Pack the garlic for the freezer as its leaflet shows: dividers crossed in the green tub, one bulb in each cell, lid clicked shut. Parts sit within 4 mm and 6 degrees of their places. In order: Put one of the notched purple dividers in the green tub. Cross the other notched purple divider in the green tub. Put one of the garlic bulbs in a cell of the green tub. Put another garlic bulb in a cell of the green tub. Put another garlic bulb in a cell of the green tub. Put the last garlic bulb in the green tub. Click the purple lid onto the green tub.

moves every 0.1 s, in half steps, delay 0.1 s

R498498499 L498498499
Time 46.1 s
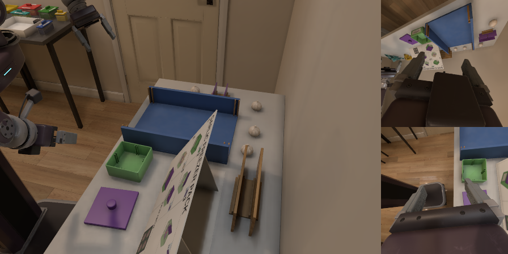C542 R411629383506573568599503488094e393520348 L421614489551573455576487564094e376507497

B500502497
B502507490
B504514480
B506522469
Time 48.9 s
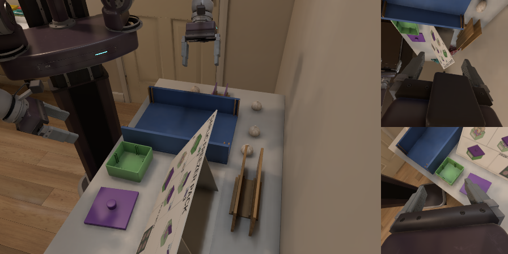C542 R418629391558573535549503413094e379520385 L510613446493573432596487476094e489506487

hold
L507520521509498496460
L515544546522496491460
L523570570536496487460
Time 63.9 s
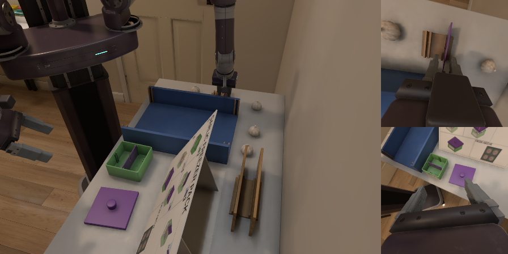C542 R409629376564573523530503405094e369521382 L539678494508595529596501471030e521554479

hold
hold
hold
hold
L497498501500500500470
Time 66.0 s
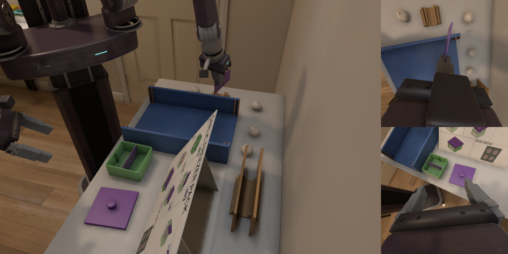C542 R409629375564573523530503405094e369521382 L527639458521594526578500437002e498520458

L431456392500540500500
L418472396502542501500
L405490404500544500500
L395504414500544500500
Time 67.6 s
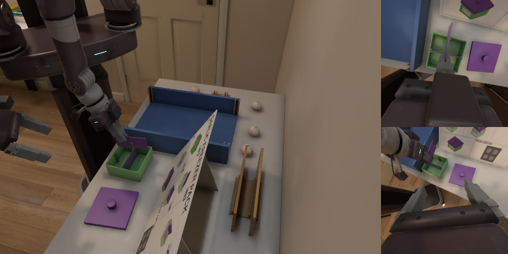C542 R408629375564573523530503405094e369521382 L445660409537592490473501404002e427537423

L486522497499506502500
hold
hold
hold
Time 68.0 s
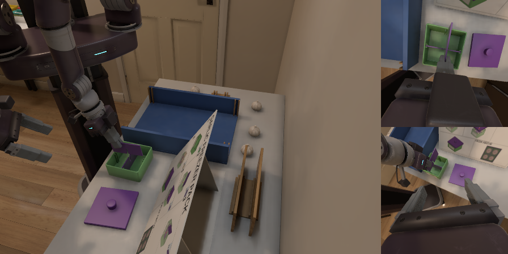C542 R409629375564573523530503405094e369521382 L442664408537592488469500405002e423542422

hold
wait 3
L504498506499502502500
L506498510
L505506507
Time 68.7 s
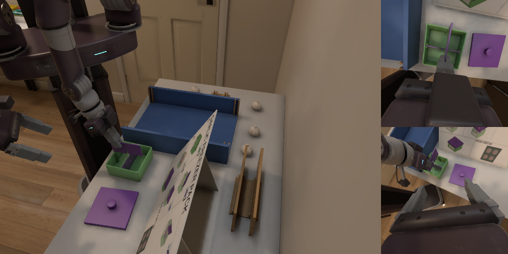C542 R409629375564573523530503405094e369521382 L442664408536592488469500405002e424542422

L504514504
L501516503
L499512502499502502500
L498508504500502504500
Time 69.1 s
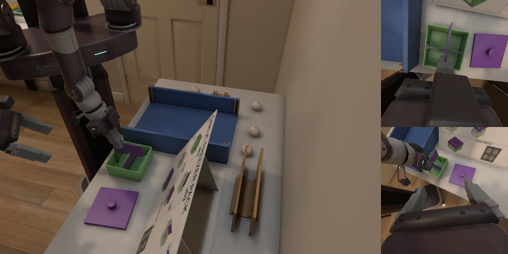C542 R409629375564573523530503405094e369521382 L443666409536593488469500405002e424544422

L500506504502500505500
L501508503503500508500
L504512502504500511500
L504518502503500508500
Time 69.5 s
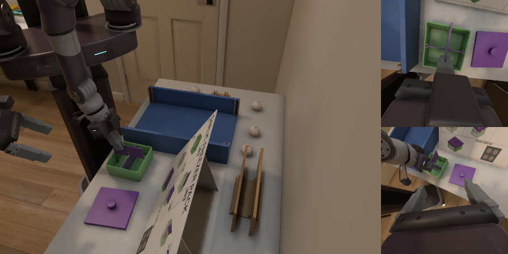C542 R409629375564573523530503405094e369521382 L443668409532594489468500405002e426545421

L504524502502500505500
L502530501
L501530503
L501528503
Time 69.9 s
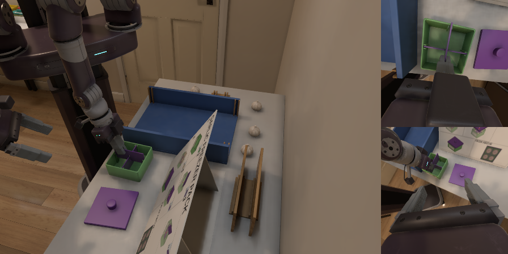C542 R409629375564573523530503405094e369521382 L443674409528596491468500405002e428550420

L501526503
L502518501
L502510501
hold
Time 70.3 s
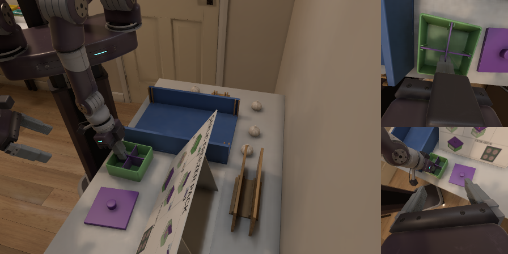C542 R409629375564573523530503405094e369521382 L444679409528596491468500405002e428555419

hold
hold
L501498503
hold
hold
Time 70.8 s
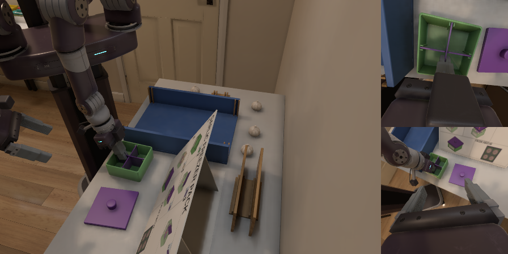C542 R409629375564573523530503405094e369521382 L444679409528596490468500405002e428555419

L501500503
L501500503500500500540
L501500503500500500540
L502498501500500500540
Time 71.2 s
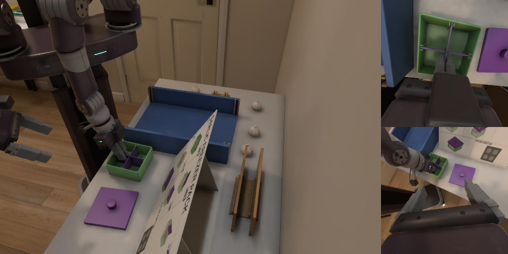C542 R409629375564573523530503405094e369521382 L444680409528595490468500405022e428555419

L502498501500500500522
L501498503
hold
L501488503
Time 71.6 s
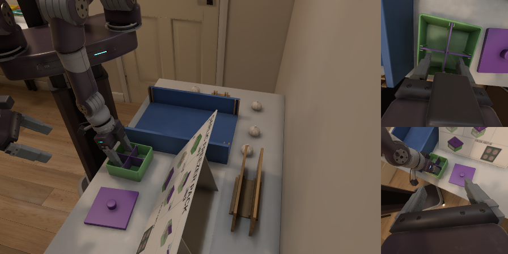C542 R409629375564573523530503405094e369521382 L444680409528596491468500405064e429555419

L503466504
L515442510
L543428521500502500500
L572424536502502501500
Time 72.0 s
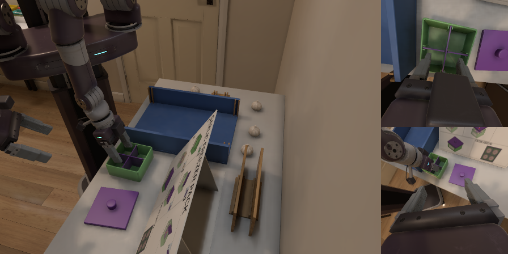C542 R409629375564573523530503405094e369521382 L445673409528596490468500405064e430549420

L594424545
L603424549502498501500
L604424552504494502500
L602428555504494500500
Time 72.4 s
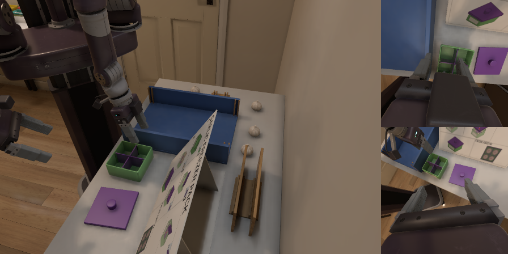C542 R409629375564573523530503405094e369521382 L462657416526596491467500406064e447533428

L602432560504496500500
L600440572
L595454587504496500500
L585472603504496502500
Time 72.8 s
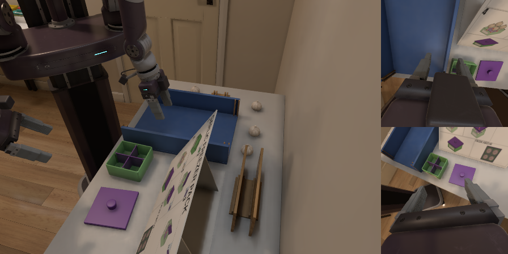C542 R409629375564573523530503405094e369521382 L483643428524597493470501405064e465518441

L574490615504494502500
L559508623502492501500
L543526629502488501500
L531538631504484502500
